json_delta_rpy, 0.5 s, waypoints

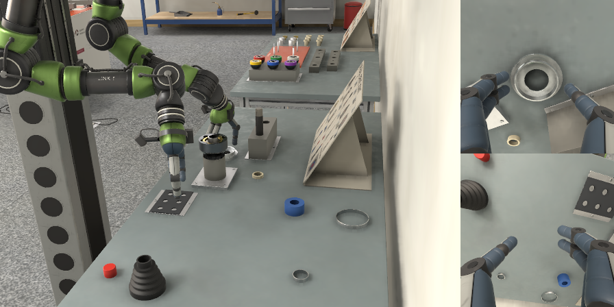R 274 -261 156, 0 0 -100, -17 99 0, 61, tips 0 -39 146, 12 38 146, -12 39 146. L 325 231 36, 0 0 -100, 62 78 0, 82, tips 0 50 146, 12 -49 147, -12 -49 147. Base. Camera 523 -1303 706, -11 91 -41, 99 9 -5

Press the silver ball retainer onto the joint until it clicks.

{"right": {"thumb": {"thumb_x": 0.0, "thumb_y": 0.6, "thumb_z": -0.1}, "index": {"index_x": 0.0, "index_y": -0.4, "index_z": 0.0}, "middle": {"middle_x": 0.0, "middle_y": 0.3, "middle_z": 0.0}}, "left": {"position": {"x": -0.2, "y": 0.1, "z": -11.7}, "grip": 0.66, "thumb": {"thumb_x": 0.0, "thumb_y": 0.3, "thumb_z": 0.0}, "index": {"index_x": 0.0, "index_y": -0.3, "index_z": -0.3}, "middle": {"middle_x": 0.0, "middle_y": -0.2, "middle_z": 0.1}}, "base": {"forward": 0.2, "left": 0.0, "turn_left": 0.0}}
